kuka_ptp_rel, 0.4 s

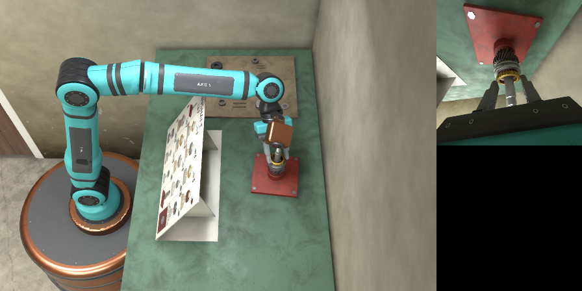R joints -5 7 95 -38 74 89, 759 -78 121, 16 -59 -79, 96 27 0, 47. Base. Camera 653 -892 1399, -5 55 -83, 100 4 -4

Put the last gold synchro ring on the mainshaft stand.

PTP_REL {A1 -0.02, A2 0.06, A3 0.42, A4 -0.09, A5 -0.37, A6 0.33}
GRIP(36.8)
